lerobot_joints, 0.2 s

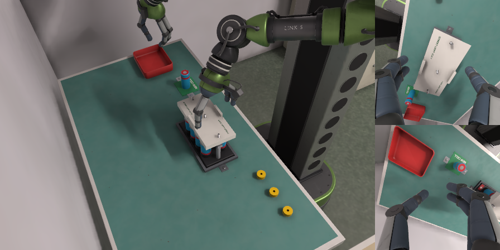R joints 1 -20 103 -36 -62 -115, 363 -285 904, 0 0 -100, -58 82 0, 35, tips 0 -26 145, 12 26 146, -12 26 146. L joints -44 -17 94 -39 -62 -105, 331 68 867, 0 0 -100, 95 30 0, 112, tips 0 65 145, 12 -64 147, -12 -64 147. Torso joints 829. Base. Camera 635 618 1557, -24 -60 -76, -90 43 -6
{"right_j1.pos": 1.4, "right_j2.pos": -20.2, "right_j3.pos": 103.3, "right_j4.pos": -35.9, "right_j5.pos": -61.8, "right_j6.pos": -115.2, "right_grip.pos": 28, "right_thumb_x.pos": 0.0, "right_thumb_y.pos": -26.3, "right_thumb_z.pos": 145.3, "right_index_x.pos": 11.5, "right_index_y.pos": 25.6, "right_index_z.pos": 146.3, "right_middle_x.pos": -11.5, "right_middle_y.pos": 25.6, "right_middle_z.pos": 146.3, "left_j1.pos": -43.5, "left_j2.pos": -16.8, "left_j3.pos": 94.4, "left_j4.pos": -39.4, "left_j5.pos": -62.2, "left_j6.pos": -105.1, "left_grip.pos": 89, "left_thumb_x.pos": 0.0, "left_thumb_y.pos": 65.0, "left_thumb_z.pos": 145.1, "left_index_x.pos": 11.5, "left_index_y.pos": -64.4, "left_index_z.pos": 146.7, "left_middle_x.pos": -11.5, "left_middle_y.pos": -64.0, "left_middle_z.pos": 146.6, "t1.pos": 828.9, "forward.pos": 0.0, "left.pos": 0.0, "turn_left.pos": 0.0}

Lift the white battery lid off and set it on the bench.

{"right_j1.pos": 1.4, "right_j2.pos": -20.2, "right_j3.pos": 103.3, "right_j4.pos": -35.9, "right_j5.pos": -61.8, "right_j6.pos": -115.2, "right_grip.pos": 28, "right_thumb_x.pos": 0.0, "right_thumb_y.pos": -26.6, "right_thumb_z.pos": 145.4, "right_index_x.pos": 11.5, "right_index_y.pos": 25.9, "right_index_z.pos": 146.4, "right_middle_x.pos": -11.5, "right_middle_y.pos": 25.9, "right_middle_z.pos": 146.4, "left_j1.pos": -44.1, "left_j2.pos": -14.4, "left_j3.pos": 91.5, "left_j4.pos": -36.2, "left_j5.pos": -53.1, "left_j6.pos": -117.0, "left_grip.pos": 89, "left_thumb_x.pos": 0.0, "left_thumb_y.pos": 64.9, "left_thumb_z.pos": 145.1, "left_index_x.pos": 11.5, "left_index_y.pos": -64.6, "left_index_z.pos": 146.1, "left_middle_x.pos": -11.5, "left_middle_y.pos": -64.4, "left_middle_z.pos": 146.8, "t1.pos": 828.9, "forward.pos": 0.1, "left.pos": -0.1, "turn_left.pos": 0.0}
